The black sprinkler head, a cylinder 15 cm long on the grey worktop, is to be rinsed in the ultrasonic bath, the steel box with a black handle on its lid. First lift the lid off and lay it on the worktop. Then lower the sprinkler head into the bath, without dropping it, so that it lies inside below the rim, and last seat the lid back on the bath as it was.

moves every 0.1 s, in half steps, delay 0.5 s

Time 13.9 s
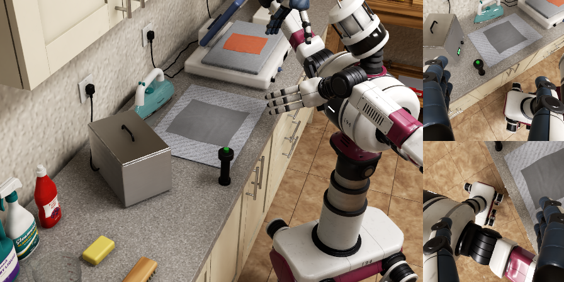C537 R570696661489596473429512569126t500425645i523574647m500574647r477574647e562689737 L564709583452562562583509555126t500576645i523426647m500426647r477426647e641696488

hold
R500504500 L500504500
R498514499e514508507 L498516499e493518496
R496528499e514522507 L496530499e486536493
R495542497499500498500e498540501 L496542499501500498500e485548492
R493552498501500498500e480550493 L495552497e485552490
R495554497e471552491 L495556497e484554488
R498544499e472546489 L498546499e485548490
R498538499e472544489 L500540500e483544490
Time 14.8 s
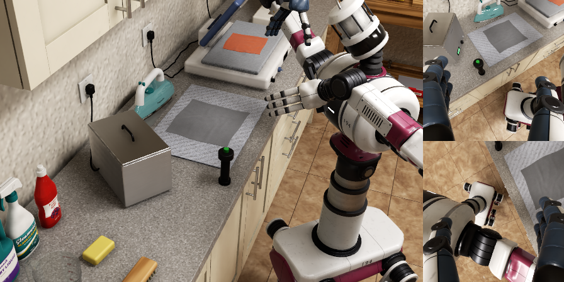C537 R570699661489596473429511569126t500425645i523574647m500574647r477574647e563691738 L564713582452562563583509555126t500576645i523426647m500426647r477426647e640700487

R498538499499500498500e472544487 L498540501499500498500e483544490
R498542499e467548484 L496542499e480546489
R498544501e462550481 L498546499e480550487
R498546501e459548480 L500546500e480550487
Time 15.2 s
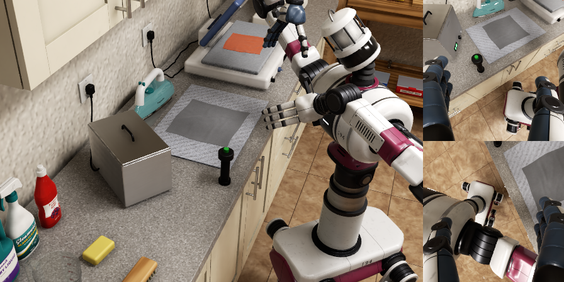C537 R569710660490596474429512570126t500425645i523574647m500574647r477574647e558702737 L563724582453562563583508555126t500576645i523426647m500426647r477426647e637711485

R500542500e461544479 L500540500e480546487
R502538499e460540475 L501538502e480544487
R502540501e455542473 L502540501e478546487
R504540501e455540471 L504538501e478544487
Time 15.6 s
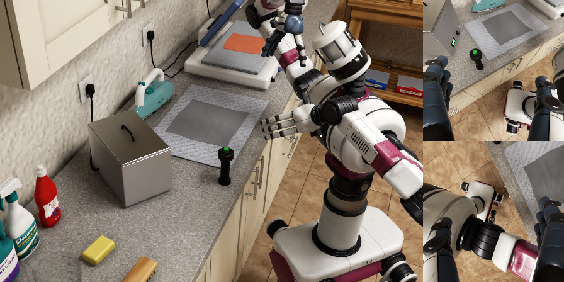C537 R568719660491596474429512570126t500425645i523574647m500574647r477574647e551712733 L562733582453562563583507555126t500576645i523426647m500426647r477426647e633721483

R507532502500500500500e458532466 L507528502501502502500e477540490
R509518504501500502500e467520470 L507514504e480528493
R509506504e485506481 L507502504499500502500e488510495
hold
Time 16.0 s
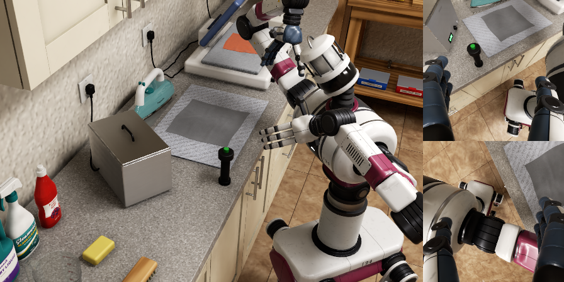C537 R568728660491596474429512570126t500425645i523574647m500574647r477574647e543722729 L562742582453562562583507555126t500576645i523426647m500426647r477426647e628730480

R502500501500498500500
hold
hold
Ri500501500r500501500
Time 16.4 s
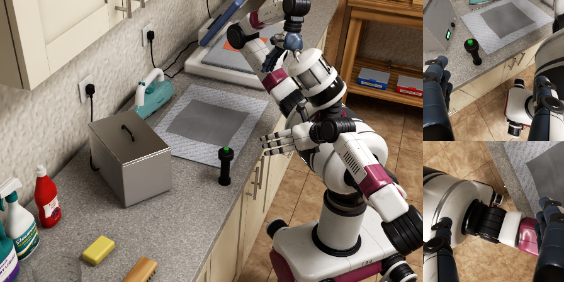C537 R570732661489596473429512570126t500425645i523574647m500574647r477574647e536726723 L563746582452562562583509555126t500576645i523426647m500426647r477426647e624736479

R502500501i500507497r500507497
Ri500516492r500516492
Ri500519489r500519489
Ri500514492r500514492
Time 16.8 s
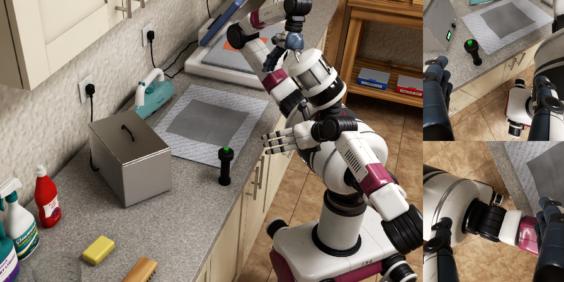C537 R570732661490596473429512569126t500425645i523574647m500574647r477574647e536726723 L564746582452562562583509555126t500576645i523426647m500426647r477426647e624736479

Ri500515489r500515489
Ri500512491r500512491
Ri500509493r500509493
hold
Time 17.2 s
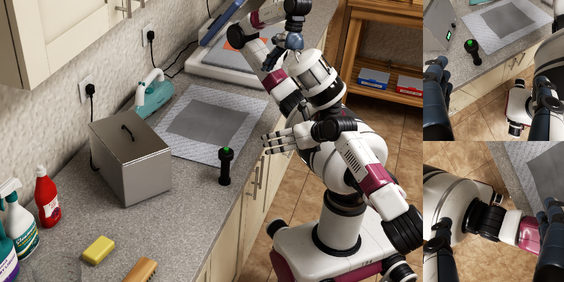C537 R570732661490596473429512569126t500425645i523586641m500574647r477586641e536726723 L564746583452562562583509555126t500576645i523426647m500426647r477426647e624736479

R496500499t500506500m500494500
R484502494501498504500t500512500m500488500
R468502488502492508500
R442504478503486512500t500510499m500490499e497508503
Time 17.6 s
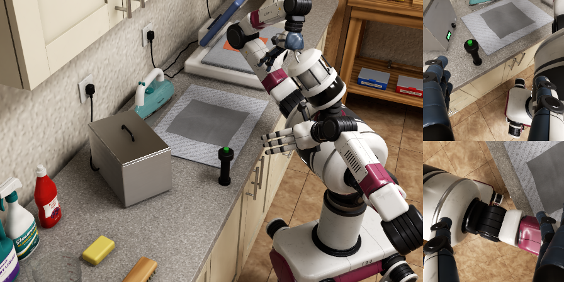C537 R570732661490596473429512569126t500424645i523602630m500574647r477602630e536726723 L564746583452562562583509555126t500576645i523426647m500426647r477426647e624736479

R421506469502482516500t500508499m500489499e498512507
R406508465503478520500t500507500m500489500e487514499
R398510461504476522500t500506500m500488500e477516490
R396510460504474524500t500506500m500487500
